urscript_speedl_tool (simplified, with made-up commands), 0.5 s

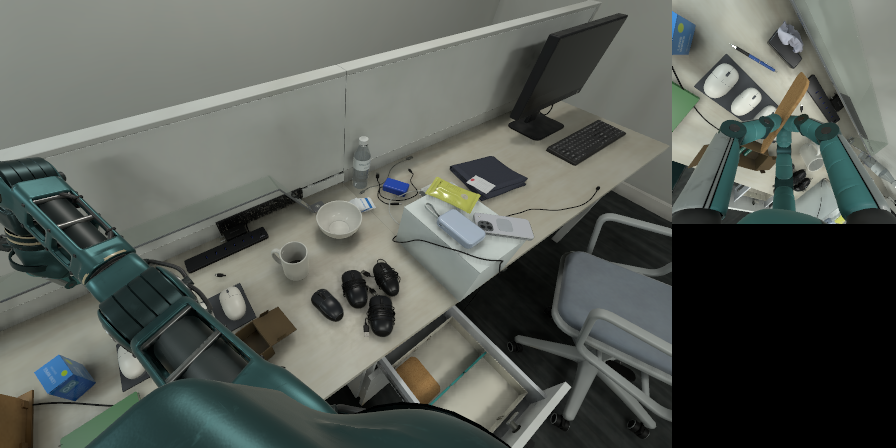R -471 506 317, 2 96 29, 59 -24 77, 1, tips 0 -12 152, 6 4 152, -6 3 151. Base. Head 41 49. Camera 1511, 0 76 65, 100 0 0

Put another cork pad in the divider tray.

speedl(in_tool([0.028, 0.287, 0.029, -0.26, 0.34, -0.91]), a=5)
rq_move(255)
set_thumb([0.000, 0.000, 0.000])
set_index([0.000, 0.000, 0.000])
set_middle([0.000, 0.000, 0.000])
set_base([0.000, 0.000, 0.000])
set_head([0.00, 0.00])
